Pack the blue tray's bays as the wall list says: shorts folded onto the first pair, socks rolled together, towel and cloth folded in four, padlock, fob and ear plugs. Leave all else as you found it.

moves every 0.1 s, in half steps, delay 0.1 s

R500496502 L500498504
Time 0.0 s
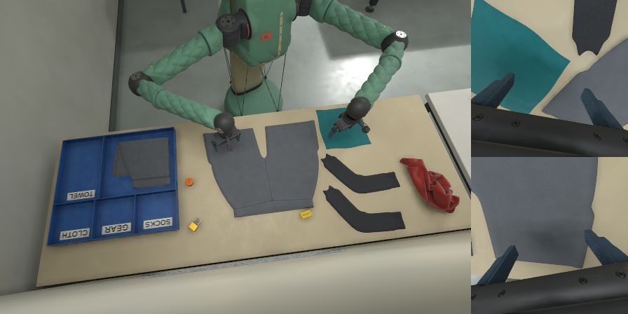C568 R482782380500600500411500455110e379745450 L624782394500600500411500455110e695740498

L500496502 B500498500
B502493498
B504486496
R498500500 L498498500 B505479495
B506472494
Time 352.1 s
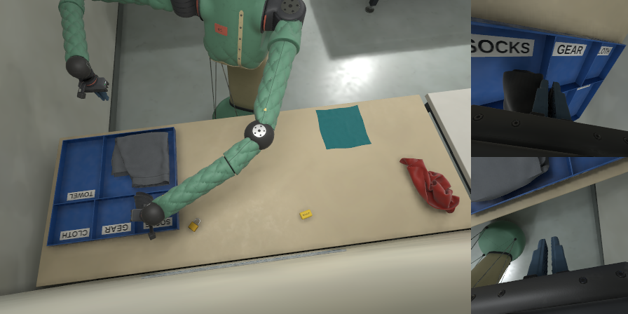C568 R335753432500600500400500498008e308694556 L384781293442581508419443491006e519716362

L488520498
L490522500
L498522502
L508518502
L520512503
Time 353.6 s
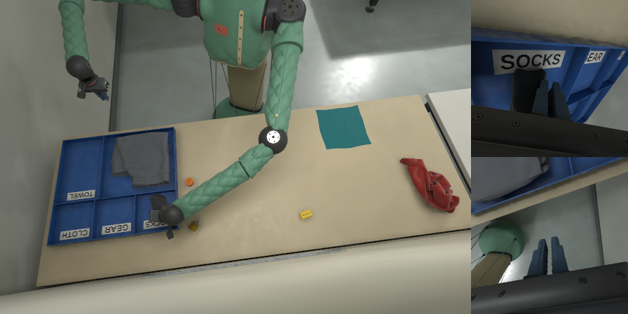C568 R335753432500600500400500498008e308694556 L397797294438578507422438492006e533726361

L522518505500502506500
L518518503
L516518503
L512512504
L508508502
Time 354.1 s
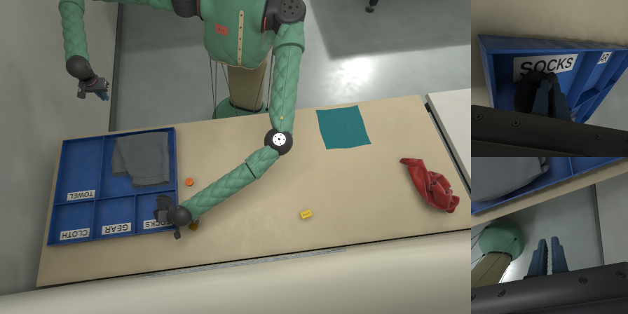C568 R335753432500600500400500498008e308694556 L402803295435576508424436492006e540731361

L504500502
hold
hold
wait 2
L506502502
L510506502
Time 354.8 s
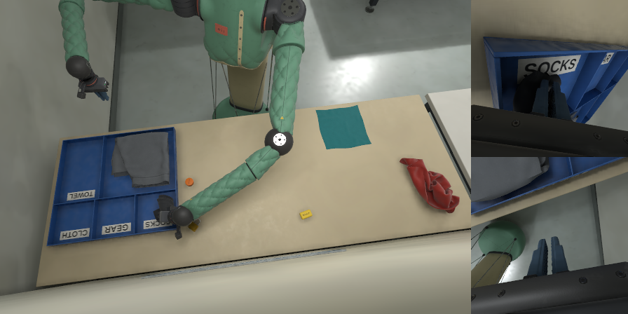C568 R335753432500600500400500498008e308694556 L402804295435576508424436492006e540732361

L512508502
L510508502
hold
hold
hold
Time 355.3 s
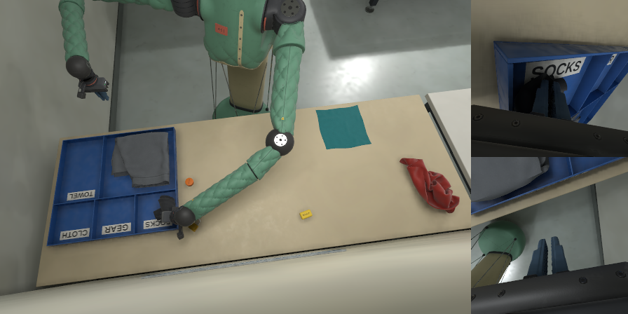C568 R335753432500600500400500498008e308694556 L404806295435576507424436492006e541733362

hold
L504498502500498500524
hold
hold
hold
hold
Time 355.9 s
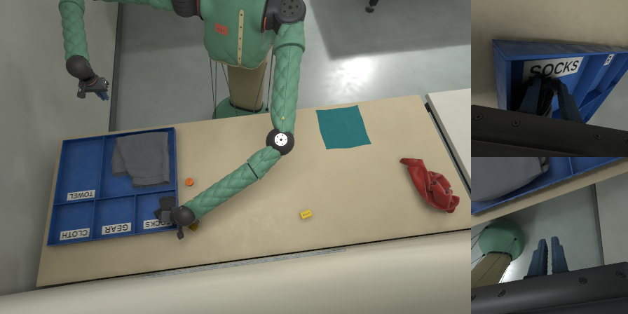C568 R335753432500600500400500498008e308694556 L404805295435575507424435491029e542733362

hold
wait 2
L516500499
L528488495
L540472491
L540454493
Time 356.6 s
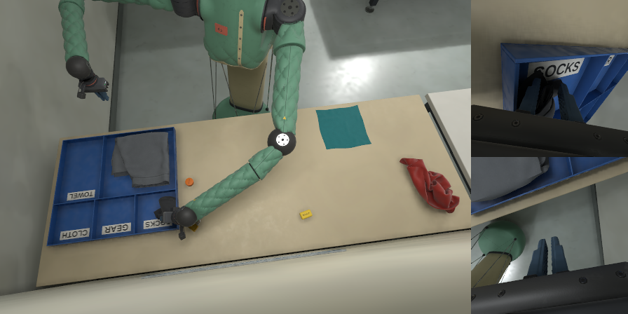C568 R335753432500600500400500498008e308694556 L407804294435576507424436491030e544732361

L534446493498500498500
L522446499500500494500
L512450504499500482500
L506450508497500474500e458434488
L505448514497498470500
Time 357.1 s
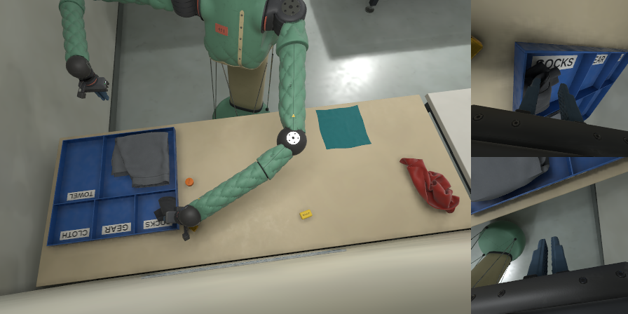C568 R335753432500600500400500498008e308694557 L414792292440580506420441491030e551722358

L507446516497496468500
L507446522497496470500
L503446528499498470500
L501448530499498472500
L497452532497498476500
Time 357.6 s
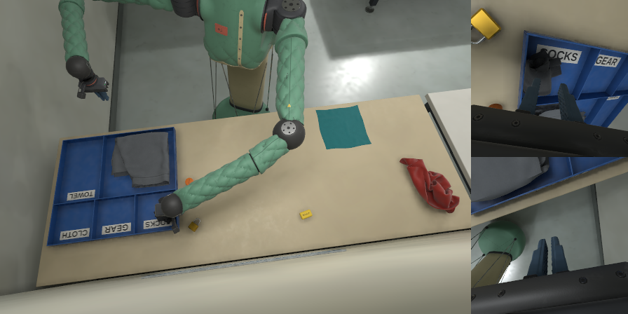C568 R335753432500600500400500498008e308694556 L414778297465593503407465490030e544702356

L499466526499498482500
L499474518500500488500
L502486508500500494500
hold
hold
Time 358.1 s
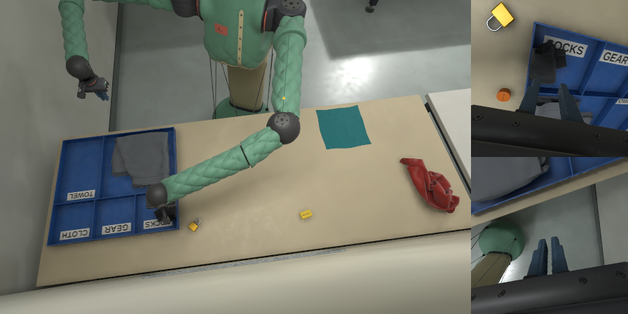C568 R335753432500600500400500498008e308694556 L413770303479598501403479489030e538692356

hold
L502496504
hold
B500500502
B500503510
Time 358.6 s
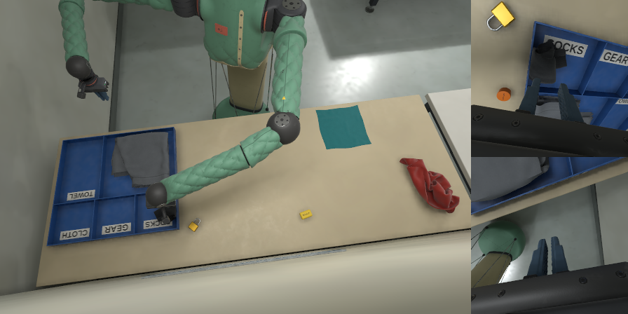C568 R335753432500600500400500498008e308694556 L413770303479598501403479489030e538692356

B500506522
B499509533
B498512543
B498515552
B498517559
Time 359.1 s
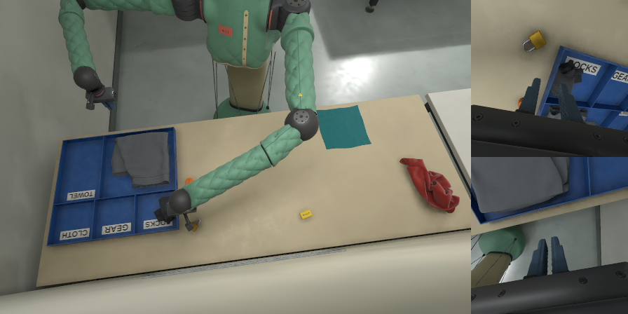C568 R349753415500600500401500488008e310694535 L440771294479598499404479480030e560692360

B498519567
B498521574
B498522575
B497522577
B497522578
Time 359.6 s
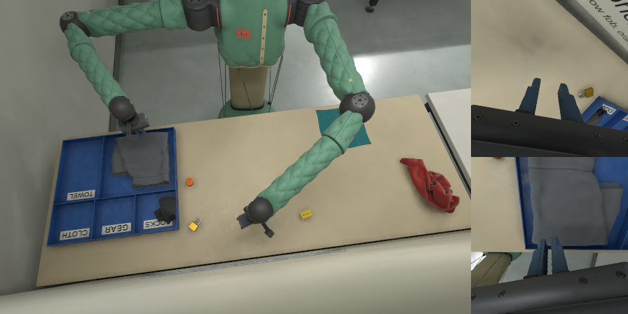C568 R393753377500600500407500463008e325694484 L512771284480598494413479456030e611692378

B497522576
B497520571
B498518565
B499517559
B499514549
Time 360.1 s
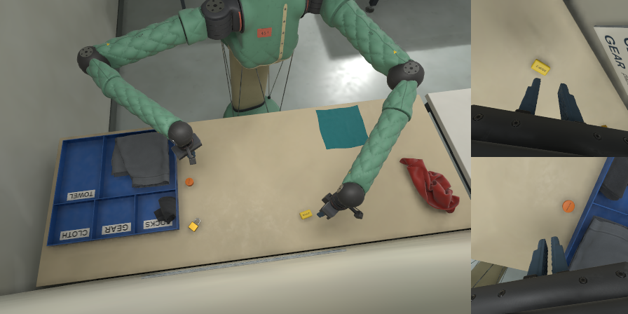C568 R450753351500600500421500439008e354694435 L590770294482598488428479433030e659692412

B498511541
B499508528
B500506519
hold
hold
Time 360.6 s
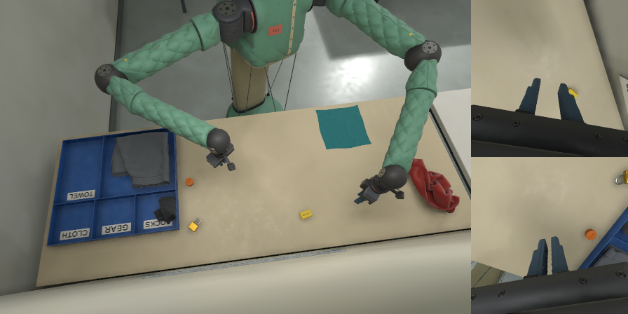C568 R480753345500600500430500429008e374694415 L626770307484598486438479424030e678692433

L500498502
hold
hold
L506496506500500500520 B500500500
L517492515
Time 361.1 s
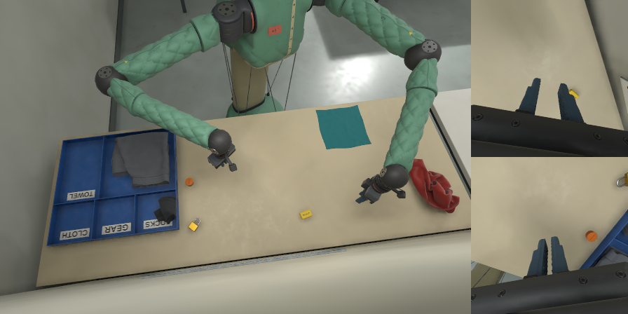C568 R480753344500600500430500428008e374694414 L627770307484598486438479424030e679692433

L533490525500500496500
L555484538500502494500
L568482548500502494500
L578480553502502492500
L576480553502502492500
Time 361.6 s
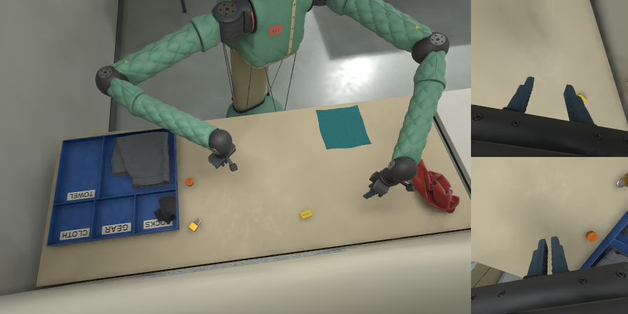C568 R480753344500600500430500428008e374694414 L638768315488598486437481425050e688689441

L574480549502502494500e531484533
L576482551502502492500e531484535
L574480551500502492500
L574482551502502492500
L576480551502502492500
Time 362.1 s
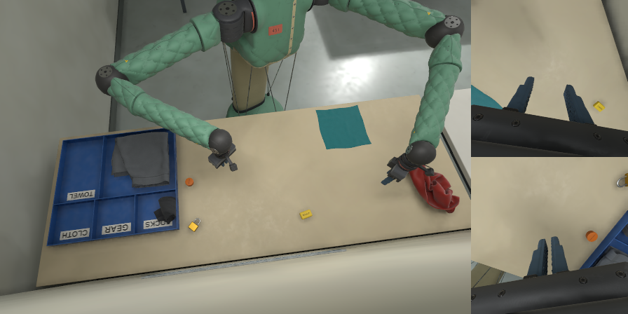C568 R480753344500600500430500428008e374694414 L659763328495599487434487426050e701683455

L576480551502502492500
L576482551502502492500
L574482551502502494500e523490537
L574480551500502494500e523488539
L576478551500500492500
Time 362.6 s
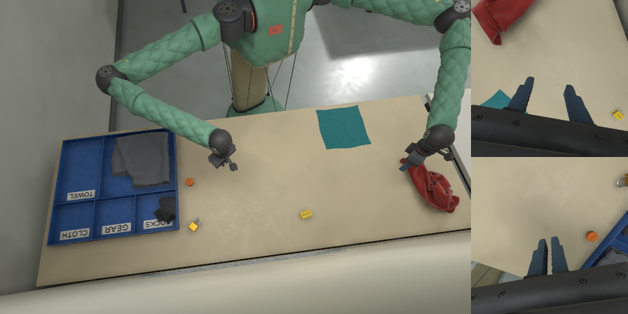C568 R480753344500600500430500428008e374694414 L680759342502599488432493427050e711679469

L576482553502502492500
L576482551502502492500
L568482546502502492500
L557484538
L541488529500500496500e504494512
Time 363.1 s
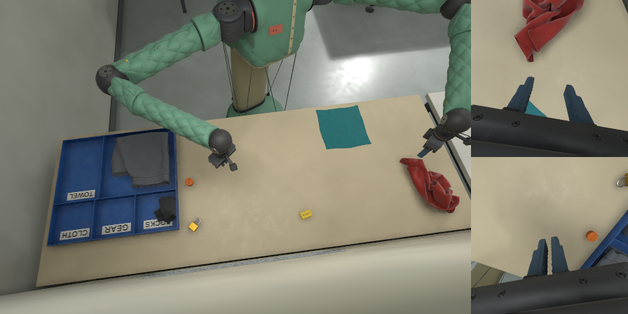C568 R480753344500600500430500428008e374694414 L700754355509599489430498428050e719676485

L531492523500500496500e502496506
L514492513
hold
hold
hold
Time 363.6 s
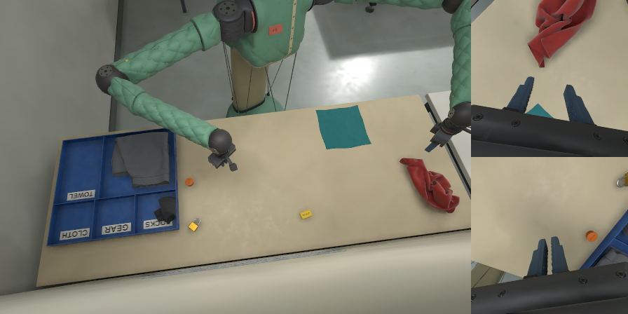C568 R480753344500600500430500428008e374694414 L707753359511599489430500429050e721674490

hold
hold
L502500504
hold
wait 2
L498514506498500498500
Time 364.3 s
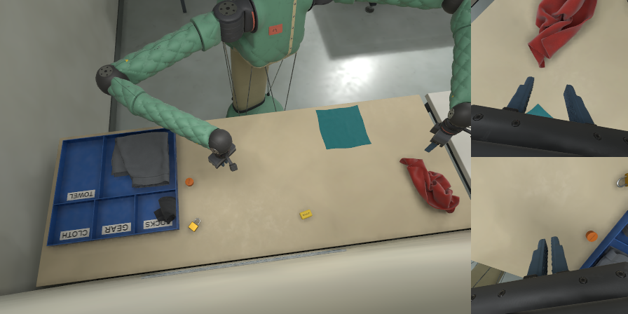C568 R480753344500600500430500428008e374694414 L707753360511599489430500428050e721675490

L494534512
L493554518496500496500
L491566520494500494500
L487576522494500494500
L487576520494500494500e500530492
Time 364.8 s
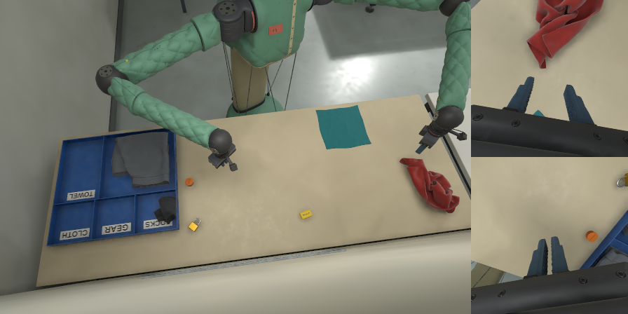C568 R480753344500600500430500428008e374694414 L705767363515598486430500429050e722679491

L489568520494500496500
L489556518496500496500
L493542514496500496500
L494530510
L498514508
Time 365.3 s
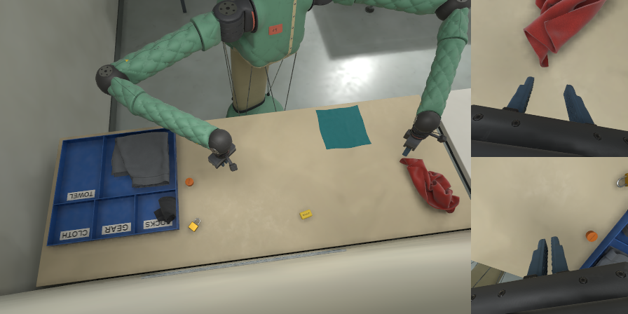C568 R480753344500600500430500428008e374694414 L702783367519596481430500429050e723685492

hold
hold
L504498502496496496476
L510502502492492490500
L516508501489488484500
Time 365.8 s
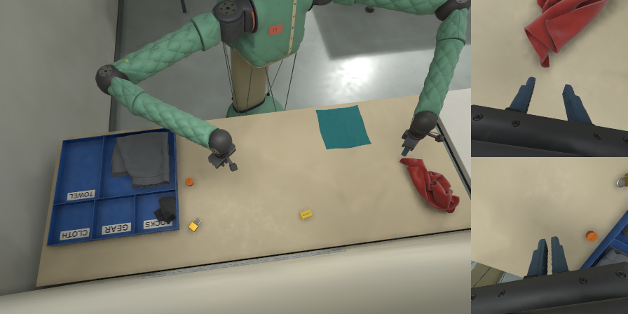C568 R480753344500600500430500428008e374694414 L702784367522596480432500427035e723686493

L518514501487484480500
L520520501485484481500
L520524501483484479500
L522528501483482479500e489520470
L522532501485482479500
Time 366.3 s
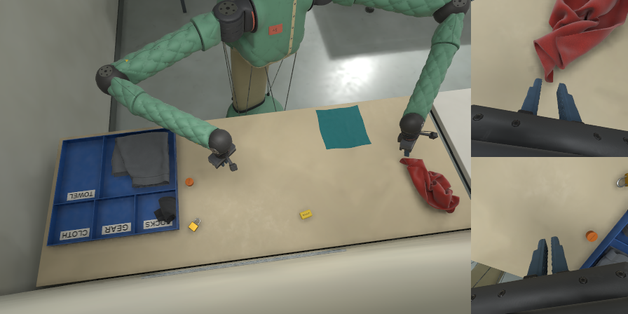C568 R480753344500600500430500428008e374694414 L707790367542586472443501418026e723689492

L520532501485484481500
L518538501487488484500
L518538499494492490500
L514540497
L510532498
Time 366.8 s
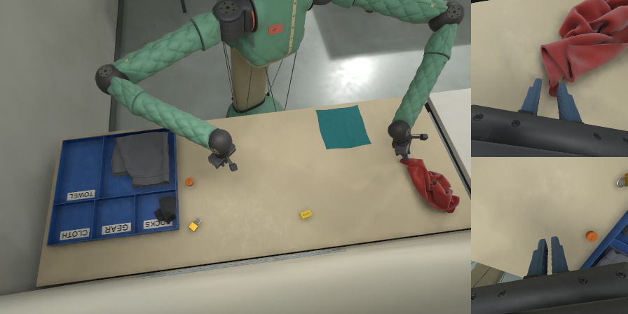C568 R480753344500600500430500428008e374694414 L713801366557577471454500411026e721695486

L506522500
L502510500
hold
hold
hold
L502502502
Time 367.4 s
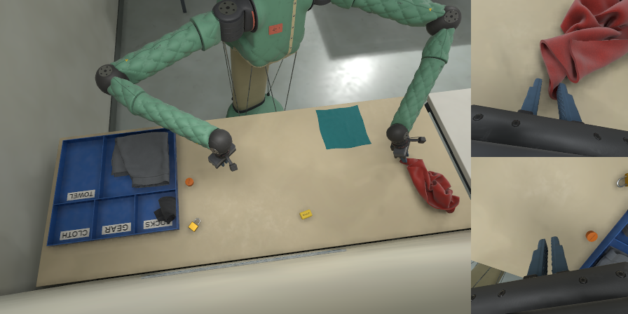C568 R480753344500600500430500428008e374694414 L714806365557577470453500412026e720699485

L504506502
L502510500
L502508500
L500504502
hold
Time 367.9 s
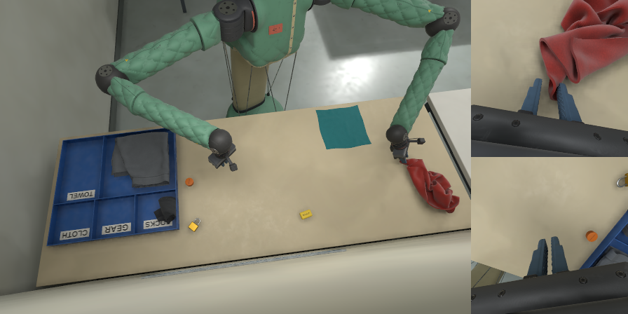C568 R480753344500600500430500428008e374694414 L714808365557577470453500412026e720700484

hold
hold
L502498502498500500497
hold
L500498504500500500496
L500498504500500500497
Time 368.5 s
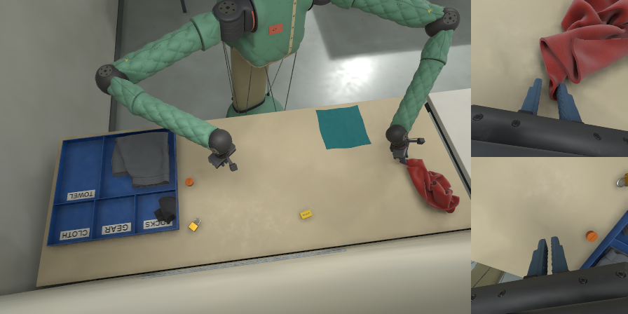C568 R480753344500600500430500428008e374694414 L714808365557577470453500412023e720700484

hold
L500498502500500500497
hold
L502498502500500500497
hold
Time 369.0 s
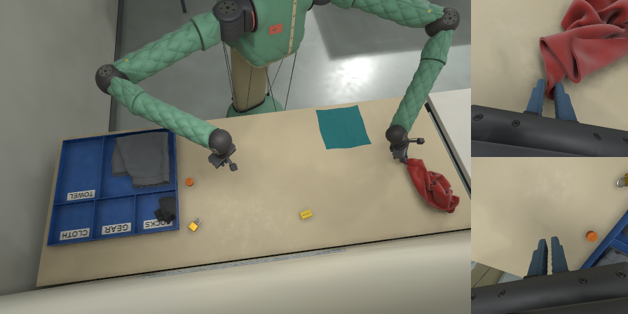C568 R480753344500600500430500428008e374694414 L714808365557577470453500412017e720700484

L500498504500500500497
hold
L500498502500500500497
hold
L502498502500500500497
